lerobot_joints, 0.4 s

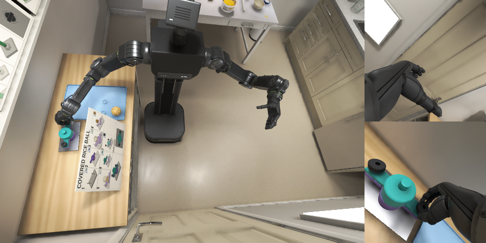R joints -22 44 32 95 15 -78 65, 309 -647 77, 0 0 -100, 13 -99 0, 21, tips 10 22 104, 21 55 105, 5 56 105, -8 35 47, -18 35 43. L joints 2 58 44 121 92 -62 88, 449 368 523, 48 -88 -2, -86 -47 20, 81, tips 13 10 103, 18 -89 104, 3 -89 105, -11 -90 102, -24 -88 86. Torso joints 843. Base. Camera 730 -113 1161, -37 16 -92, 5 99 15
{"right_j1.pos": -21.7, "right_j2.pos": 43.8, "right_j3.pos": 32.5, "right_j4.pos": 94.5, "right_j5.pos": 14.6, "right_j6.pos": -78.1, "right_j7.pos": 65.0, "right_grip.pos": 26, "right_thumb_x.pos": 9.8, "right_thumb_y.pos": 22.0, "right_thumb_z.pos": 104.4, "right_index_x.pos": 20.7, "right_index_y.pos": 55.5, "right_index_z.pos": 105.0, "right_middle_x.pos": 5.2, "right_middle_y.pos": 55.9, "right_middle_z.pos": 105.2, "right_ring_x.pos": -8.0, "right_ring_y.pos": 34.8, "right_ring_z.pos": 47.5, "right_little_x.pos": -18.2, "right_little_y.pos": 35.0, "right_little_z.pos": 42.7, "left_j1.pos": 1.7, "left_j2.pos": 57.7, "left_j3.pos": 44.4, "left_j4.pos": 120.5, "left_j5.pos": 92.2, "left_j6.pos": -62.0, "left_j7.pos": 88.2, "left_grip.pos": 100, "left_thumb_x.pos": 12.6, "left_thumb_y.pos": 10.3, "left_thumb_z.pos": 103.3, "left_index_x.pos": 17.8, "left_index_y.pos": -89.0, "left_index_z.pos": 104.3, "left_middle_x.pos": 3.3, "left_middle_y.pos": -89.5, "left_middle_z.pos": 105.3, "left_ring_x.pos": -10.6, "left_ring_y.pos": -90.1, "left_ring_z.pos": 102.1, "left_little_x.pos": -23.7, "left_little_y.pos": -87.9, "left_little_z.pos": 85.8, "t1.pos": 843.0, "forward.pos": 0.0, "left.pos": 0.0, "turn_left.pos": 0.0}

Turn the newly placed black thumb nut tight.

{"right_j1.pos": -21.7, "right_j2.pos": 43.8, "right_j3.pos": 32.5, "right_j4.pos": 94.6, "right_j5.pos": 14.6, "right_j6.pos": -78.3, "right_j7.pos": 65.0, "right_grip.pos": 39, "right_thumb_x.pos": 10.5, "right_thumb_y.pos": 15.1, "right_thumb_z.pos": 104.5, "right_index_x.pos": 21.3, "right_index_y.pos": 61.8, "right_index_z.pos": 105.1, "right_middle_x.pos": 5.0, "right_middle_y.pos": 62.2, "right_middle_z.pos": 105.2, "right_ring_x.pos": -8.0, "right_ring_y.pos": 33.8, "right_ring_z.pos": 49.4, "right_little_x.pos": -18.3, "right_little_y.pos": 34.0, "right_little_z.pos": 44.6, "left_j1.pos": 1.7, "left_j2.pos": 57.7, "left_j3.pos": 44.4, "left_j4.pos": 120.5, "left_j5.pos": 92.2, "left_j6.pos": -62.0, "left_j7.pos": 88.2, "left_grip.pos": 100, "left_thumb_x.pos": 12.6, "left_thumb_y.pos": 10.3, "left_thumb_z.pos": 103.3, "left_index_x.pos": 17.8, "left_index_y.pos": -89.0, "left_index_z.pos": 104.3, "left_middle_x.pos": 3.3, "left_middle_y.pos": -89.5, "left_middle_z.pos": 105.3, "left_ring_x.pos": -10.6, "left_ring_y.pos": -90.1, "left_ring_z.pos": 102.1, "left_little_x.pos": -23.7, "left_little_y.pos": -87.8, "left_little_z.pos": 85.8, "t1.pos": 843.0, "forward.pos": -0.1, "left.pos": 0.0, "turn_left.pos": 0.0}
